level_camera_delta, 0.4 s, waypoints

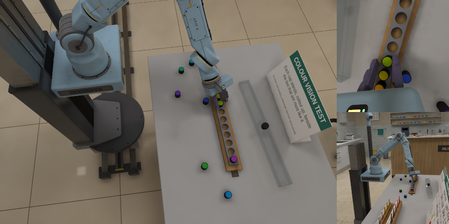R 175 800 407, 32 82 -48, -83 0 -55, 32. Base. Camera 837, -1 91 42, 100 2 0

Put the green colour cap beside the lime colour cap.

R499488499500500500501 B500500500
